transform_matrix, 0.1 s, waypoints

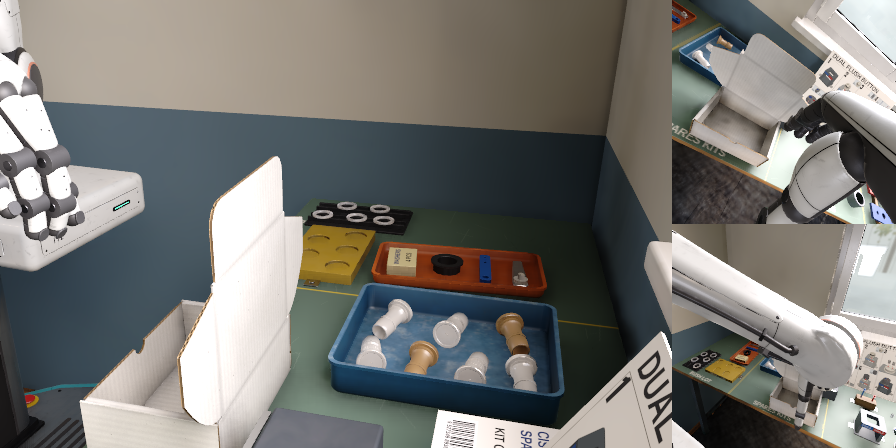R 385 -334 264, 0 0 -100, 100 0 0, 136, tips 21 -16 175, 30 148 177, 6 149 178, -18 150 173, -40 147 146. Base. Camera 896 -799 478, -30 88 -36, 95 33 0
matrix: 0.000 1.000 -0.003 0.385 1.000 0.000 -0.001 -0.334 -0.001 -0.003 -1.000 0.264; gripper: 0.136; thumb: 0.021 -0.016 0.175; index: 0.030 0.148 0.177; middle: 0.006 0.149 0.178; ring: -0.018 0.150 0.173; little: -0.040 0.147 0.146
base: 0.000 0.000 0.000

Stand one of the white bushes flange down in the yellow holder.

matrix: 0.000 1.000 0.000 0.385 1.000 0.000 0.000 -0.334 0.000 0.000 -1.000 0.264; thumb: 0.021 -0.015 0.175
base: 0.030 0.014 0.000
